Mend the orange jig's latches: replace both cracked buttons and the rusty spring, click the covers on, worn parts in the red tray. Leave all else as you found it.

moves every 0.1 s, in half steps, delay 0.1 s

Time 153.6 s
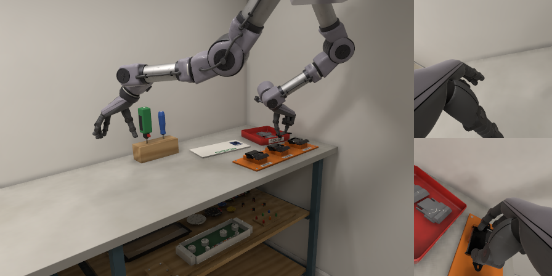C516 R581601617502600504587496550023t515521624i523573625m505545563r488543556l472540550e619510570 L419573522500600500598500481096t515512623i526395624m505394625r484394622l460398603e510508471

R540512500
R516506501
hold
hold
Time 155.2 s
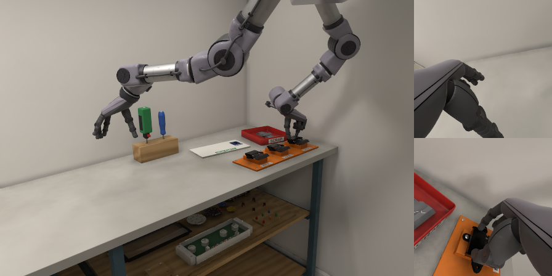C516 R591607618502600504586496550023t515521624i523572625m505545563r488543556l472540550e622508570 L419573522500600500598500481096t515512623i526395624m505394625r484394622l460398603e510508471

R502504501
R500504500
hold
R500502500
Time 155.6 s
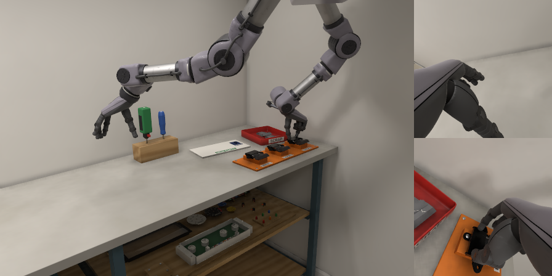C516 R591608618500600502587499550023t514521624i523572625m505545563r488543556l472540550e622507571 L419573522500600500598500481096t515512623i526395624m505394625r484394622l460398603e510508471

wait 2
R501508498
R501514498
R499520497497500501500
R499524497
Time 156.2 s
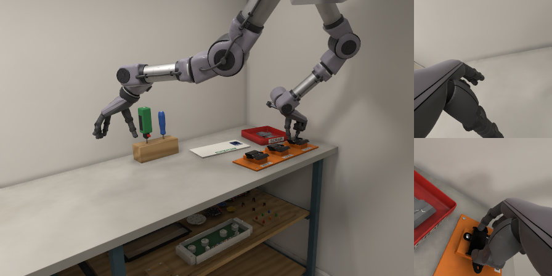C516 R592608618500600503586499550023t514520624i523572625m505545563r488543556l472540550e622507571 L419573522500600500598500481096t515512623i526395624m505394625r484394622l460398603e510508471

R499526497500500500500
R498528496
R498530496
R498526496
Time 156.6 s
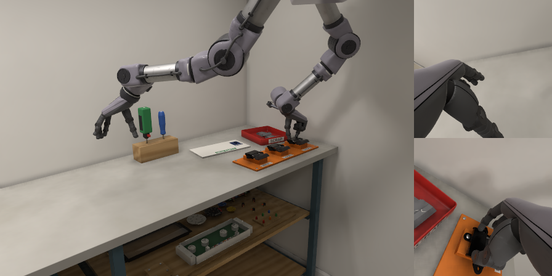C516 R592609618499600502587500550024t513519624i523571625m505545563r488543556l472540550e622507571 L419573522500600500598500481096t515512623i526395624m505394625r484394622l460398603e510508471

R497516493
R496506495
R498500496
R499496497
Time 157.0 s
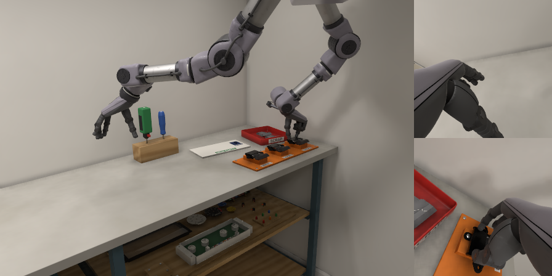C516 R591608618499600502587500550023t513521624i523572625m505545563r488543556l472540550e622507571 L419573522500600500598500481096t515512623i526395624m505394625r484394622l460398603e510509471

hold
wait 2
Rt501508499i499492498r500500501l500500501
Rt501499500i500500499m500499504r500499504l500499504
Rt501489500i501510500m500500506r500497507l501498507
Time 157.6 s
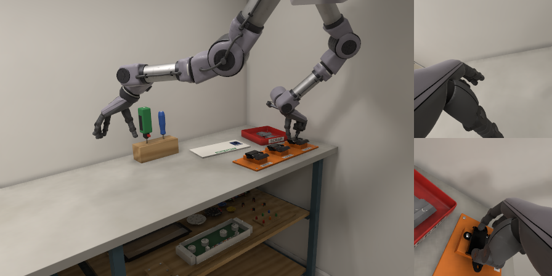C516 R591608617500600502586499550022t514521624i523573625m505545563r488543556l472540551e622507571 L419573522500600500598500481096t515512623i526395624m505394625r484394622l460398603e510508471

R500498500t501486500i501513500m500498508r500499506l500499506
Rt500487500i501512501m500499507r500499506l500499505
Rm500500506r500500504l500499503
Rm500501503r500499503
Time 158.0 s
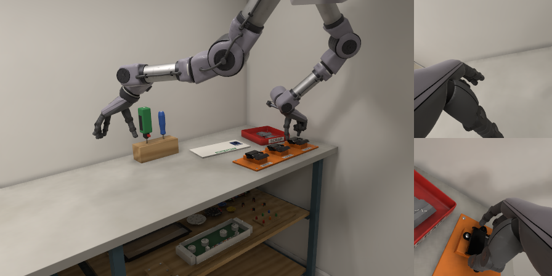C516 R591608617500600502586499550040t515508624i524585626m505543572r489541564l473538558e622507571 L419573522500600500598500481096t515512623i526395624m505394625r484394622l460398603e510508471

hold
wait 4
R500496500
R500492500
R497484498
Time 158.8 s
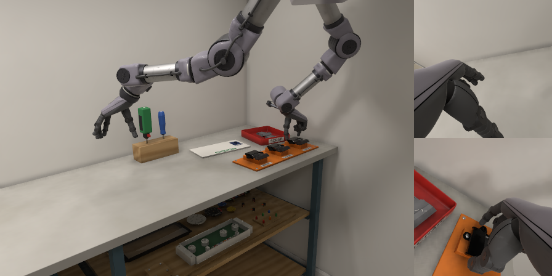C516 R591608617500600502586499550043t515507624i524586626m505544574r489540566l473537559e623507571 L419573522500600500598500481096t515512623i526395624m505394625r484394622l460398603e510508471

R491472492
R475472479
R450482463
R433492449498500499500
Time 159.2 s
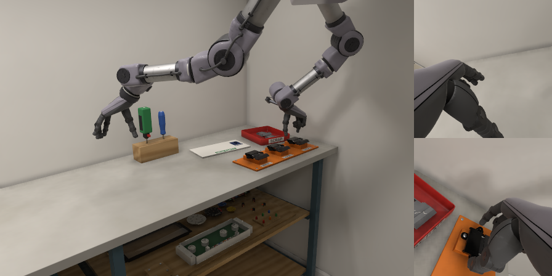C516 R589602615500600502586499550043t515507624i524586626m505544574r489540566l473537559e624505571 L419573522500600500598500481096t515512623i526395624m505394625r484394622l460398603e510508471

R428498446499500497500
R429502447
R428504446
R443508456
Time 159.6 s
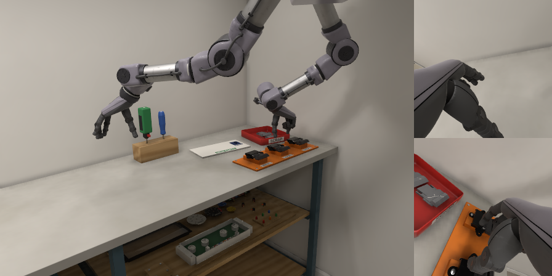C516 R574601604501600502586498550043t515507624i524586626m505544574r489540566l473537559e615514560 L419573522500600500598500481096t515512623i526395624m505394625r484394622l460398603e510508471

R462516471498500499500
R481518485
R492510495
hold
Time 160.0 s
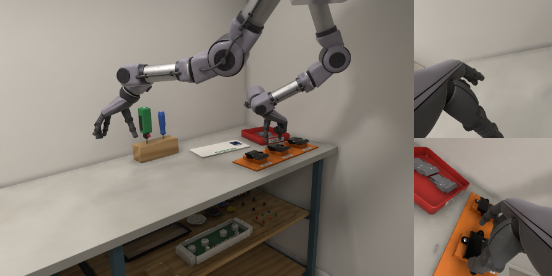C516 R565604597501600501586498550043t515507624i524586626m505544574r489540566l473537559e607519553 L419573522500600500598500481096t515512623i526395624m505394625r484394622l460398603e510508471

hold
R502522501
R503542499
R503536499
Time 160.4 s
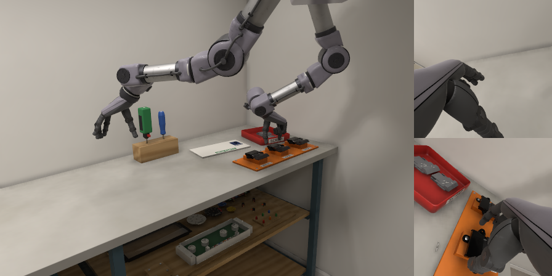C516 R565606597501600501586498550043t515507624i524586626m505544574r489540566l473537559e606519552 L419573522500600500598500481096t515512623i526395624m505394625r484394622l460398603e510508471

R503518499
R500506500
hold
hold
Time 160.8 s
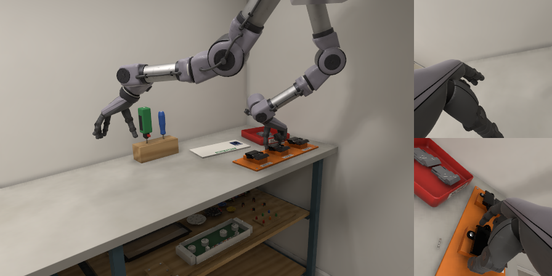C516 R565611597501600501586498550043t515507624i524586626m505544574r489540566l473537559e603520552 L419573522500600500598500481096t515512623i526395624m505394625r484394622l460398603e510508471

hold
Rt500504501i500497500
Rt500505501i499496500
Rt500505500
Rt500502500i499495500
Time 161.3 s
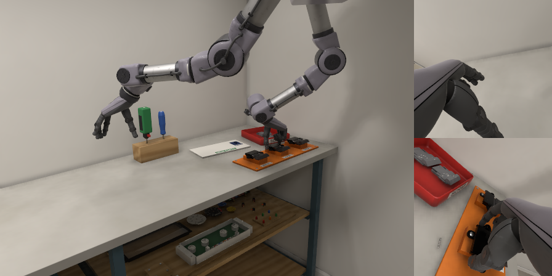C516 R565611597501600501586498550038t515510625i524583626m505544574r489540566l473537559e603520552 L419573522500600500598500481096t515512623i526395624m505394625r484394622l460398603e510508471

Rt500496500i499495500
hold
Ri499495500
Rt501519498i498482496m500500499r500500499l500500499
Rt503540492i497464488m500500497r500500497l500500498
